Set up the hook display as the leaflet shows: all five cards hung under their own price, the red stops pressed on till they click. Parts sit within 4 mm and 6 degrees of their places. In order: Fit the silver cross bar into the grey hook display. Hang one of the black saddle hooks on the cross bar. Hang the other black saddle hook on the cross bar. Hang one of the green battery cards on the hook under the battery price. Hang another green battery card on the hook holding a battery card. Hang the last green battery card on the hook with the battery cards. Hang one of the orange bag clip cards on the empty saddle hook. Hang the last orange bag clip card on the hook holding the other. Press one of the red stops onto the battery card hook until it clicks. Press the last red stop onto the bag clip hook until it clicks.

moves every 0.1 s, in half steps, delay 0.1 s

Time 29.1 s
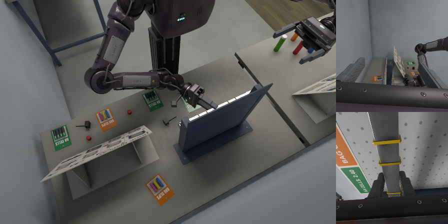C563 R547698354578500438500600500030e431668371 L589625371411507455455504589110e635647477

hold
hold
R497498503
hold
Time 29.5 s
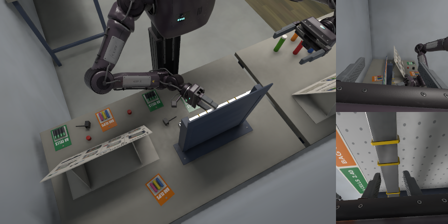C563 R547699354578500438500600500046e431669371 L589625371411507455455504589110e635647477

hold
hold
R487498524
R474498544
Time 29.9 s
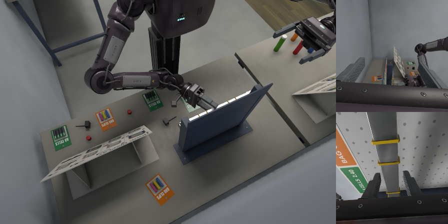C563 R547699355578500438500600500046e431669371 L589625371411507455455504589110e635647477

R471506541500494510500
R474516527498490520500
R475522513497486526500
R474528507498484530500
